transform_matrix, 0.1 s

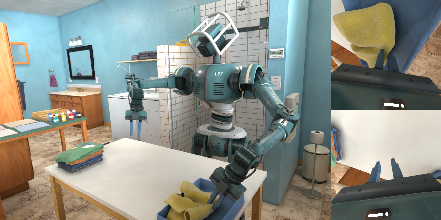R 447 -264 1029, 18 1 -98, -64 76 -11, 28. L 590 261 892, 19 -47 -86, 10 88 -46, 11. Base. Camera 1231 593 1382, -76 -62 -20, -62 78 -5
right matrix: -0.749 -0.638 0.176 0.447 -0.648 0.762 0.007 -0.264 -0.139 -0.109 -0.984 1.029; gripper: 0.028
left matrix: -0.977 0.098 0.188 0.590 -0.002 0.881 -0.473 0.261 -0.213 -0.462 -0.861 0.892; gripper: 0.011
base: 0.000 0.000 0.000

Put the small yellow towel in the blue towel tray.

right matrix: -0.749 -0.638 0.176 0.447 -0.647 0.762 0.007 -0.264 -0.139 -0.108 -0.984 1.029
left matrix: -0.977 0.098 0.188 0.590 0.003 0.894 -0.448 0.268 -0.212 -0.438 -0.874 0.883; gripper: 0.006
